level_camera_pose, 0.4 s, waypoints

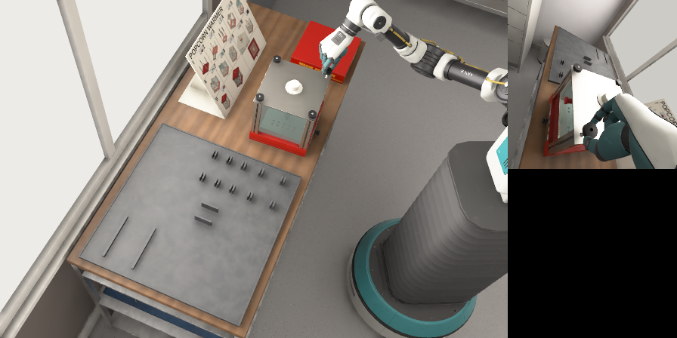R 362 1325 1199, -2 100 -2, -76 -3 -65, 7, tips 14 37 124, 14 73 125, 6 45 62, -10 43 56, -22 41 51. Base. Camera 1583, 7 86 51, 100 -8 0
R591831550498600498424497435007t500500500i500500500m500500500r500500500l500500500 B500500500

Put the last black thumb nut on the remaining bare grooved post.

R591834550498600498424497435000t501514495i503486497r500499500
